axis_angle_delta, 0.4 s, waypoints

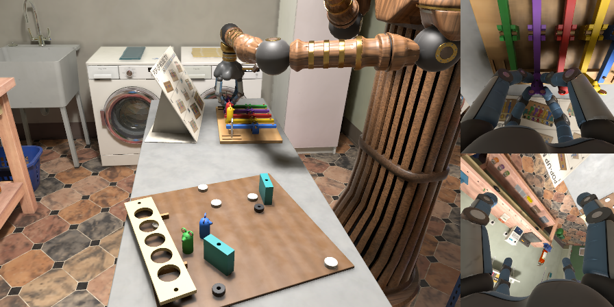R 774 -207 614, 57 3 -82, -1 100 3, 195, tips 0 -110 179, 109 0 179, 0 109 179, -109 0 179. L 521 -360 88, 0 0 -100, -57 82 0, 27, tips 0 23 176, 23 -1 176, 0 -24 176, -23 0 176. Base. Camera 897 1077 611, -23 -85 -46, -97 25 3

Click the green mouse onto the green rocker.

right position: 0.0 0.0 0.0; rotation: -0.61 0.79 -0.02 0.3; middle: 0.0 0.0 0.0; ring: 0.0 0.0 0.0
left position: 0.5 1.9 5.0; rotation: 0.15 0.08 0.99 0.5; gripper: 3.8; thumb: 0.0 0.6 0.2; index: 0.6 0.0 0.2; middle: 0.0 -0.5 0.2; ring: -0.6 0.0 0.2
base: 0.0 0.0 0.0
